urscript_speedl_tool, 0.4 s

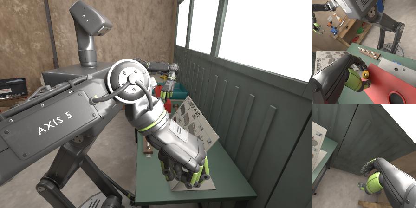R 58 267 235, -1 100 0, 98 1 -19, 25, tips 15 27 124, 24 67 126, 6 67 125, -10 40 66, -21 39 60. L 74 399 972, 0 100 1, 42 -1 91, 37, tips 17 -20 125, 23 -72 125, 6 -71 125, -10 -42 61, -22 -40 54. Base. Camera 1403, 1 40 92, 100 -3 0

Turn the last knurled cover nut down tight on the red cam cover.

speedl(in_tool([-0.001, 0.001, 0.001, 0.00, 0.00, 0.00]), a=5) # right
rq_move(189) # right
set_thumb([0.000, 0.000, 0.000]) # right
set_index([0.000, 0.000, 0.000]) # right
set_middle([0.000, 0.000, 0.000]) # right
set_ring([0.000, 0.000, 0.000]) # right
set_little([0.000, 0.000, 0.000]) # right
speedl(in_tool([0.000, 0.000, 0.000, 0.00, 0.00, -0.37]), a=5) # left
rq_move(161) # left
set_thumb([0.000, -0.003, 0.000]) # left
set_index([0.000, 0.000, 0.000]) # left
set_middle([0.000, 0.000, 0.000]) # left
set_ring([0.000, 0.001, 0.012]) # left
set_little([0.003, 0.004, 0.009]) # left
set_base([0.000, 0.000, 0.000])
